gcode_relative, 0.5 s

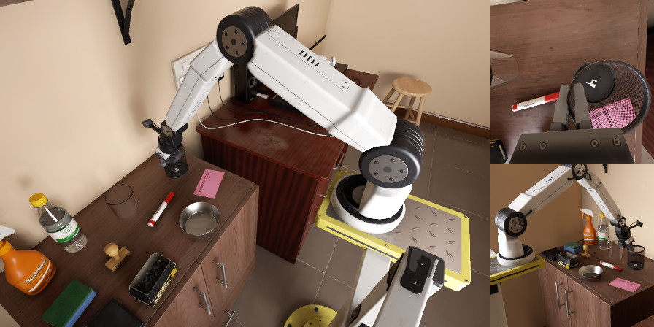R 697 13 118, 43 1 -90, 3 -100 0, 7. Camera 152 409 701, 37 -62 -69, -86 -51 0

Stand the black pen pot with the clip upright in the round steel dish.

G91 G1 X-90.8 Y51.4 Z26.8 A0.1 B-0.2 C6.0 S0.1
